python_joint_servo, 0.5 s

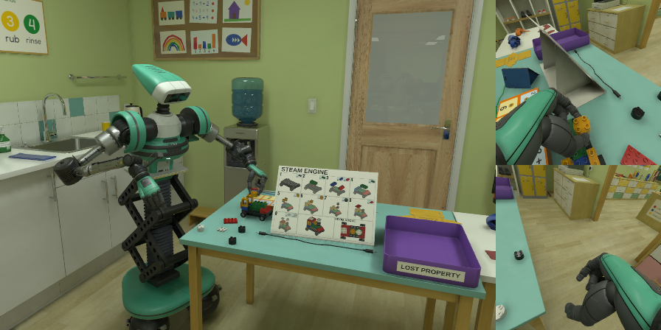R joints -13 59 19 132 46 -65 64, 457 -309 153, 17 38 -91, 90 -43 -1, 27, tips 15 18 124, 15 76 125, 6 44 74, -10 40 66, -22 39 59. L joints 38 49 -38 117 34 -65 73, 541 142 126, 12 -44 -89, -97 -26 -1, 14, tips 15 -27 124, 15 -67 125, 6 -45 62, -10 -43 56, -22 -41 51. Torso joints 221. Base. Camera 1620 -1143 655, -64 73 -23, 75 66 1
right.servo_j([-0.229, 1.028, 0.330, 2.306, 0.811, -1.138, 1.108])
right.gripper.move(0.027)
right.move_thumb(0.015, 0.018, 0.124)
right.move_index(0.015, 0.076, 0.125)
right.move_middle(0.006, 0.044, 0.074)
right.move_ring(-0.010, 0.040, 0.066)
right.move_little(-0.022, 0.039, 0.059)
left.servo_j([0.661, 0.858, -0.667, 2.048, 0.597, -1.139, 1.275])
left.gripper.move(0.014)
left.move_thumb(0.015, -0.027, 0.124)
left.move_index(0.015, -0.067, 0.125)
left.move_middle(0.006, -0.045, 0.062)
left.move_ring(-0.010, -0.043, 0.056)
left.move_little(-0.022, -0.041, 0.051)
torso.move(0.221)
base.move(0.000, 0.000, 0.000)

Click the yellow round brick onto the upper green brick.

right.servo_j([-0.228, 1.029, 0.330, 2.307, 0.810, -1.139, 1.110])
right.move_index(0.015, 0.075, 0.125)
right.move_little(-0.021, 0.038, 0.059)
left.servo_j([0.598, 0.924, -0.642, 2.043, 0.620, -1.067, 1.263])
left.gripper.move(0.000)
left.move_thumb(0.018, -0.053, 0.115)
left.move_index(0.019, -0.043, 0.117)
left.move_ring(-0.010, -0.044, 0.055)
left.move_little(-0.021, -0.041, 0.052)
